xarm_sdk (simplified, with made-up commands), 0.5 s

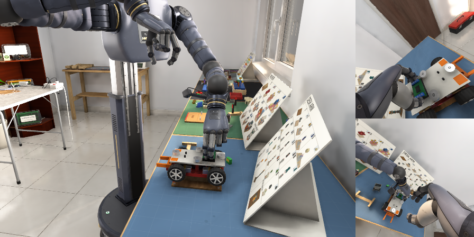R 431 -202 1141, 0 0 -100, 86 50 0, 37, tips 15 21 124, 24 73 125, 6 73 125, -10 40 66, -22 39 60. L 567 -128 860, 3 -1 -100, -57 82 -2, 45, tips 15 -15 124, 24 -75 125, 7 -76 125, -10 -43 56, -22 -41 51. Base. Camera 996 -687 1216, -68 66 -33, 70 72 0
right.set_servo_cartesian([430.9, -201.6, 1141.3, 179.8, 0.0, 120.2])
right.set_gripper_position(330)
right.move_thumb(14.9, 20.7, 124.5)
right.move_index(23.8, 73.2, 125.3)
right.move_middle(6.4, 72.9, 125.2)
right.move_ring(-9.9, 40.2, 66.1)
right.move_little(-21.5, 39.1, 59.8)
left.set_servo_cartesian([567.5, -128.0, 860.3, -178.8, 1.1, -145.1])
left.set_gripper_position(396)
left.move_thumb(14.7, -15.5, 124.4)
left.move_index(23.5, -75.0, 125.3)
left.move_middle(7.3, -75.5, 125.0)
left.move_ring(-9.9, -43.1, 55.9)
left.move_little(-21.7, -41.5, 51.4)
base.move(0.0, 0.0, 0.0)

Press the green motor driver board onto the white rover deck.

right.set_servo_cartesian([430.5, -201.4, 1141.9, 179.7, 0.0, 120.2])
right.set_gripper_position(331)
right.move_thumb(14.7, 21.4, 124.5)
right.move_index(24.2, 73.7, 125.4)
right.move_middle(6.4, 73.0, 124.8)
right.move_ring(-9.9, 40.2, 65.9)
right.move_little(-21.3, 39.1, 59.8)
left.set_servo_cartesian([567.6, -128.2, 863.1, -178.6, 1.1, -145.1])
left.set_gripper_position(277)
left.move_thumb(14.3, -15.2, 124.5)
left.move_index(23.5, -73.9, 125.3)
left.move_middle(6.9, -74.2, 125.3)
left.move_ring(-10.0, -43.4, 55.7)
left.move_little(-21.0, -40.6, 52.1)
base.move(0.0, -0.1, 0.0)
